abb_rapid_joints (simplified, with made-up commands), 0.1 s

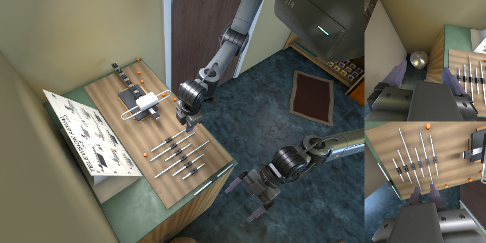R joints 7 1 -38 97 12 -104 18, 401 -37 199, 1 -5 -100, 13 -99 5, 27. L joints -33 16 -6 124 11 -51 16, 372 297 207, 63 11 -76, 17 -98 0, 94. Torso joints 653. Base. Camera 642 371 967, -25 -48 -84, -91 42 4
T_ROB_R: MoveAbsJ [7.3,1.1,-37.6,96.7,12.4,-103.7,17.8], v10, fine, tool0;
T_ROB_R: g_MoveTo 26.9;
T_ROB_L: MoveAbsJ [-33.4,16.0,-5.7,123.6,11.4,-51.2,15.7], v10, fine, tool0;
T_ROB_L: g_MoveTo 94.0;
Set_torso [653.1];
Set_base [0.0,0.0,0.0];

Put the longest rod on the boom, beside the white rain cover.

T_ROB_R: MoveAbsJ [7.2,1.0,-37.6,96.4,12.5,-103.0,17.8], v20, fine, tool0;
